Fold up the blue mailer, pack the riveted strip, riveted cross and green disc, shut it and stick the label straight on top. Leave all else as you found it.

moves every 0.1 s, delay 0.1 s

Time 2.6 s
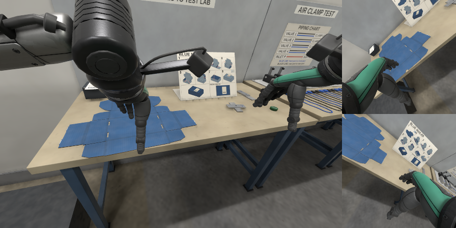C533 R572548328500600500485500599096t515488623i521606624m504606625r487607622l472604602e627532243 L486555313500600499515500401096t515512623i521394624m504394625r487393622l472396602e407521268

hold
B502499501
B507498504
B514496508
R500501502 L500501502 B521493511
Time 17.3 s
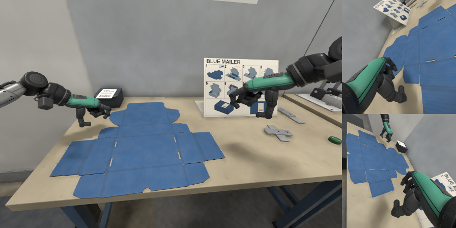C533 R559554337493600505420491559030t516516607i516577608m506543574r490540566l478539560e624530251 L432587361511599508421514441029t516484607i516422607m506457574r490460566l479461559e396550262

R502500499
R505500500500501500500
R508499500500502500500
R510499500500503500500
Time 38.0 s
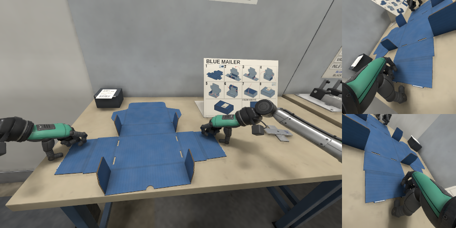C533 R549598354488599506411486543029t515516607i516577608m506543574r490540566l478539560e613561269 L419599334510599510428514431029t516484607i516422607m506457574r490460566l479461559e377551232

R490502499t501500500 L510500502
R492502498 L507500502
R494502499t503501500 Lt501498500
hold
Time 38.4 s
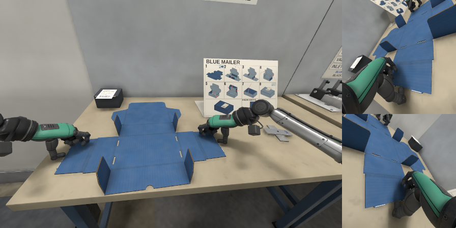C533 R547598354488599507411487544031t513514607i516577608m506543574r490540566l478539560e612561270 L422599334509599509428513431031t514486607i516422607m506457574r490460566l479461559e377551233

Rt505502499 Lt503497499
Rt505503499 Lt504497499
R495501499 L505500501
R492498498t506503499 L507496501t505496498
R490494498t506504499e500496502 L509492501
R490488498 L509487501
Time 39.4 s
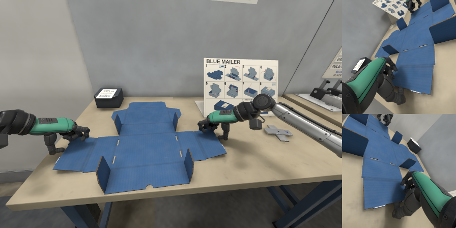C533 R546592354489599507411487543032t513513609i516577608m506543574r490540566l478539560e612559270 L423593334509599510428513432031t512486608i516422607m506457574r490460566l479461559e377550234

R483488497499504501500 L516489503500496499500
R483492498499504501500t509507496 L515493503500496499500t509496497
R488497499 L510498502
R500501501499499501500t507501498 L498501500499502499500t507501499
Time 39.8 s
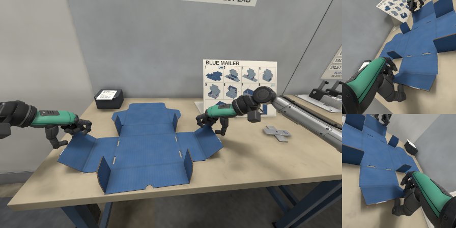C532 R542585354489599507412487546025t516520605i516577608m506543574r490540566l478539560e611558273 L426586336509599511431514429025t516480605i516422607m506457574r490460566l479461559e377548236

R514499500499496500500t505498500 L485498495499504500500t506503500
R528488495498497497500t503496501 L474486486498503502500t504505501
R533477491498499496500t497495502 L471476481497501504500t497505501
R523481492499500497500t494495502 L482481485t494504501
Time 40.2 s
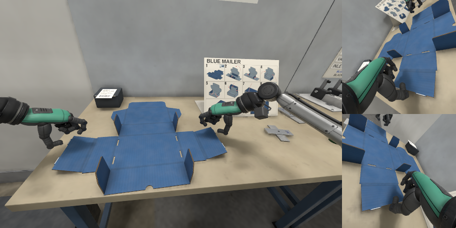C533 R547583352490599505411488544024t523521605i516577608m506543574r490540566l478539560e613556270 L421584332509599508428512432025t523480605i516422607m506457574r490460566l479461559e377547232

L493494494t494502501
Rt496498501
Lt498501500
hold
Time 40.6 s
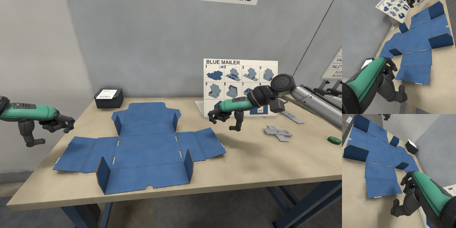C533 R553578351492600504411491544029t517517607i516577608m506543574r490540566l478539560e615554269 L416580329506600506428509431029t517483607i516422607m506457574r490460566l479461559e376545230

Rt500499502i499502503
Rt502494510i499509512
Rt503484515i498519516
Rt498476514i500524512
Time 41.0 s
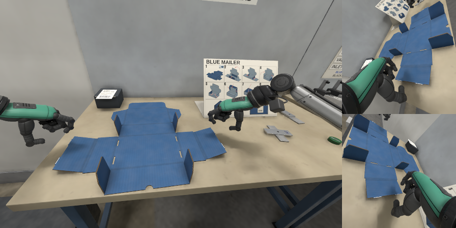C533 R553578351492600504411491544032t516515610i515581612m506543574r490540566l478539560e614554269 L416580329506600506428509431029t516484607i516422607m506457574r490460566l479461559e376545230

Rt498479507i501515505
Rt500487501i501507500
Rt499495499i500502500
Ri500502499
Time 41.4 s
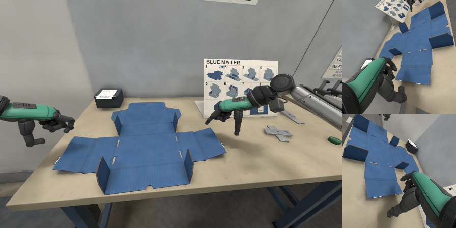C533 R553578351492600504411491544068t516490624i515603624m506543574r490540566l478539560e615554269 L416580329506600506428509431029t516484607i516422607m506457574r490460566l479461559e376545230

hold
Lt500501501i499499502
Lt501505508i498493510
Lt502513515i498483516
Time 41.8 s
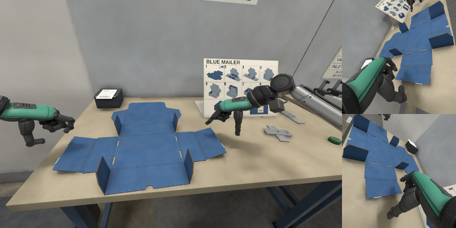C533 R553578351492600504411491544069t515488623i515601625m506543574r490540566l478539560e615554269 L416580329506600506428509431029t516484607i516422608m506457574r490460566l479461559e376545230

Lt499522515i500478514
Lt500522509
Lt499515502
Lt499506500i500496499
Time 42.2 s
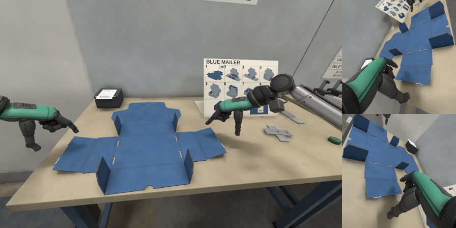C533 R553578351492600504411491544069t515488623i515601625m506543574r490540566l478539560e615554269 L416580329506600506428509431062t516505624i515399625m506457574r490460566l479461559e376545230

Lt498503499i500497499
Li500497499
R498499498t500503501i500498500 L504498500499500501500t500495501i500507501
R490494491500496499500t500508501i500492500 L520491503496502503500t500491501i500509501
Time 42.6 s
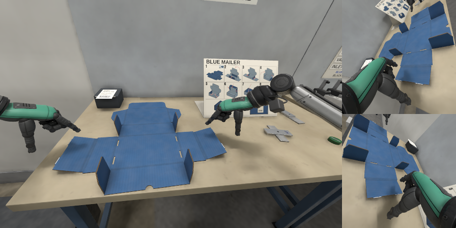C533 R553578351492600504411491544069t515488623i515601625m506543574r490540566l478539560e615554269 L416580329506600506428508431071t515512623i515395624m506457574r490460566l479461559e376545230

R482488484500493498500t500511501i500490500 L538483506493504506500i500508501
R478485481499491497500t500512500 L548479507491505507500t500492501i500507501m500500499e516488540
R477485480499490497500t500511500i500492499 L548479507491505507500t500498500i500501500m500499500e519485541
R477485480499490498500t500512500i500489500e494496509 L547481506491505507500i500499500
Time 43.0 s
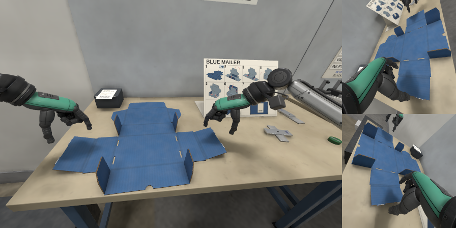C533 R546574345495600503407494535051t515501624i515590626m506543574r490540566l478539560e614554270 L431573331498600496424496435055t515502625i515406626m506457574r490460566l479461559e380543241

R477486480499491498500t500513500i500488500 L548485505491505507500
R477485479499491498500t500512500i500488500 L549489504492505507500
R477486479499490498500t500511500i500488500 L549495502493505507500
R477487479499490498500t500509500i500490500 L549501501494505506500m500501500
